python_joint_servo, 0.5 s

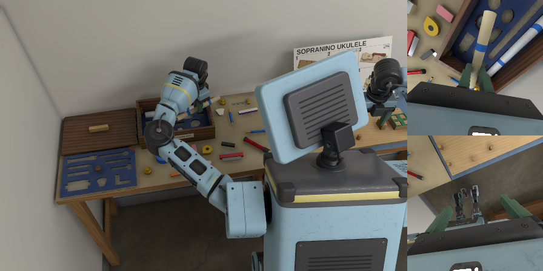R joints -3 136 82 119 -41 98 -104, 322 -174 273, 0 0 -100, 0 -100 0, 110. L joints 140 53 -97 82 -80 98 -29, 570 374 112, 0 -1 -100, 85 53 -1, 18. Torso joints 334. Base. Camera -424 351 1183, 62 0 -79, -3 -100 -3
right.servo_j([-0.056, 2.375, 1.436, 2.081, -0.714, 1.705, -1.814])
right.gripper.move(0.110)
left.servo_j([2.440, 0.917, -1.701, 1.431, -1.393, 1.713, -0.501])
left.gripper.move(0.018)
torso.move(0.334)
base.move(0.000, 0.000, 0.000)

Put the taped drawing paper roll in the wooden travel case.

right.servo_j([-0.054, 2.375, 1.437, 2.078, -0.712, 1.709, -1.815])
left.servo_j([2.353, 0.957, -1.714, 1.113, -1.474, 1.662, -1.250])
left.gripper.move(0.014)
torso.move(0.333)
